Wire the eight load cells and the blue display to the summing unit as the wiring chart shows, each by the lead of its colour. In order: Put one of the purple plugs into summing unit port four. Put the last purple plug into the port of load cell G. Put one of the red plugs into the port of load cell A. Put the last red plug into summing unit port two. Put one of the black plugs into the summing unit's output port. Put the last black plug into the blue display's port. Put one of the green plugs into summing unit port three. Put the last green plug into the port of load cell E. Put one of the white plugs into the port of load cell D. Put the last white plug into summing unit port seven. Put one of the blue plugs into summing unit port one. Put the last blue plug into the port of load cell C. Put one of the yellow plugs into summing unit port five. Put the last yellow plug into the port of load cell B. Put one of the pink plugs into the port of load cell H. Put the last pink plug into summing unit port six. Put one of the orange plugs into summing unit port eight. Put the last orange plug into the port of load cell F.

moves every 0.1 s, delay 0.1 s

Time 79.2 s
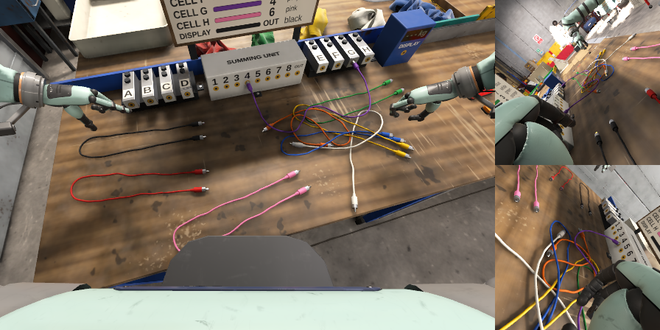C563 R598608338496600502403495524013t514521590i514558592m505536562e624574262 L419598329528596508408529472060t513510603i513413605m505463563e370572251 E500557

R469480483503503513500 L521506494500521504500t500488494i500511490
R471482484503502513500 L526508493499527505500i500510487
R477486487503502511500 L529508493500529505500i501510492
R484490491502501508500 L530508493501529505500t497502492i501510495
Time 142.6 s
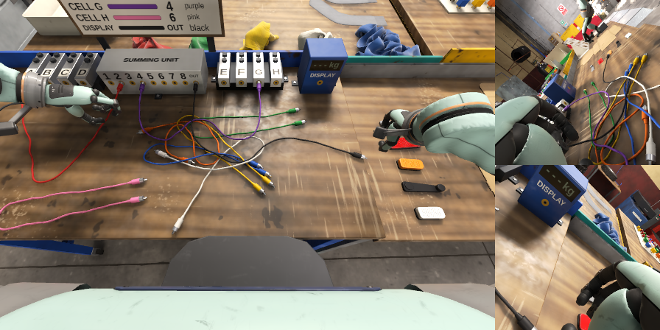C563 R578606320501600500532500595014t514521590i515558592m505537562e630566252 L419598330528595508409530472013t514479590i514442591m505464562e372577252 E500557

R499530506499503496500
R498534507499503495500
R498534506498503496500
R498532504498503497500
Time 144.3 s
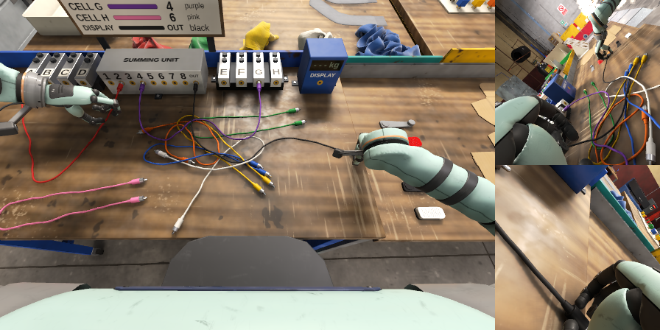C563 R577633325509599496539500592007t514526590i515553592m505537562e621586255 L419598330528595508409530472013t514479590i514442591m505464562e372577252 E500557

Rt500502500i500495500
Rt500503500i500499500
Rt501506497i502493496m500500499
Rt502513493i503487491m500500497
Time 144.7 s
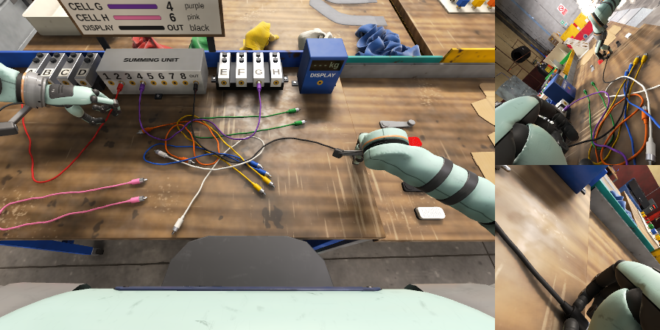C563 R577633325509599496539500592004t514527591i515550592m505537562e621586255 L419598330528595508409530472013t514479590i514442591m505464562e372577252 E500557

Rt503518489i505481486
Rm500500497
Rt502519489i504481487m500500497
hold
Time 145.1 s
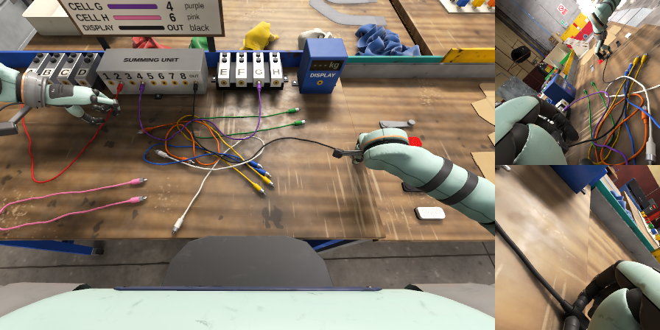C563 R577633325509599496539500592002t515528590i515548591m506537559e621586255 L419598330528595508409530472013t514479590i514442591m505464562e372577252 E500557

Rm500500497
R500498499t502519488i504481486
R500492499
R500484499m500500498
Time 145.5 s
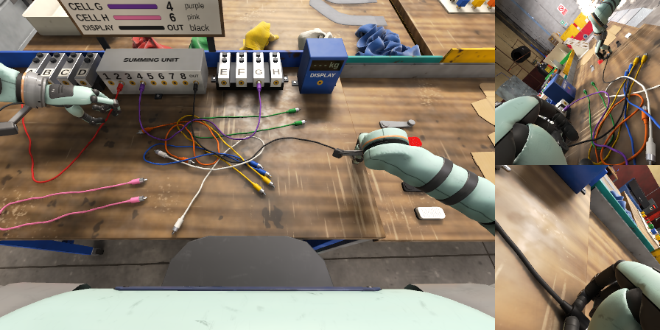C563 R577633325509599496539500592002t515528590i516548592m506537556e621586255 L419598330528595508409530472013t514479590i514442591m505464562e372577252 E500557

R500478499
R500474499e505487507
R501476499m500501498
R501480499
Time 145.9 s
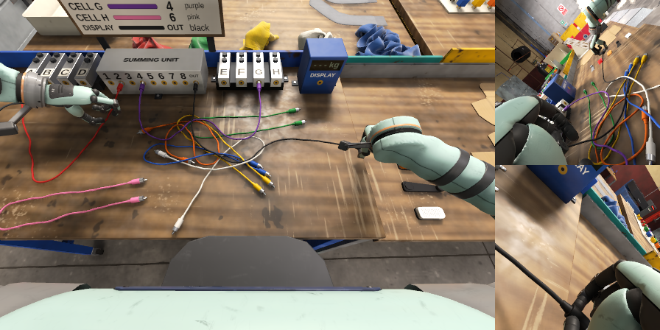C563 R577623325509599496539500592002t515528590i516548592m506537554e623582257 L419598330528595508409530472013t514479590i514442591m505464562e372577252 E500557

R500488499
hold
hold
hold
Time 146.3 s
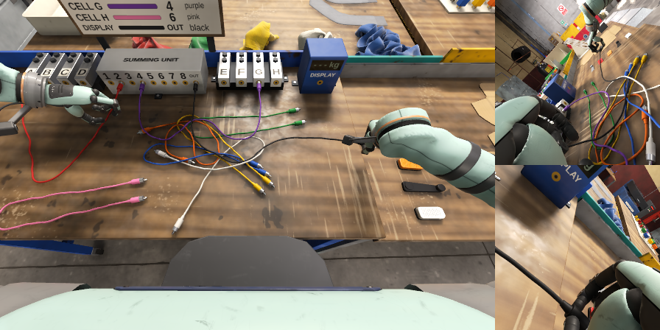C563 R577620324509599496539500592002t515528590i516548592m506538553e623579258 L419598330528595508409530472013t514479590i514442591m505464562e372577252 E500557

hold
hold
hold
hold
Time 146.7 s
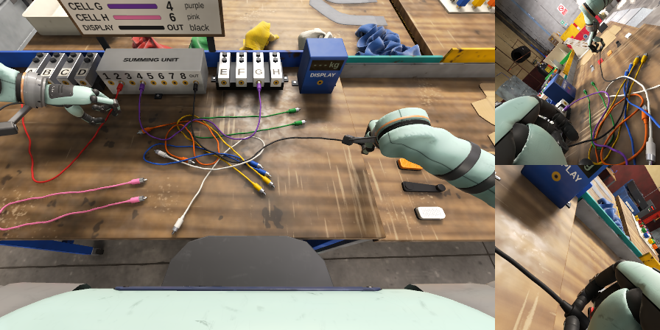C563 R577620325509599496539500592002t515528590i516548592m506538553e623580258 L419598330528595508409530472013t514479590i514442591m505464562e372577252 E500557

hold
hold
hold
B501501505
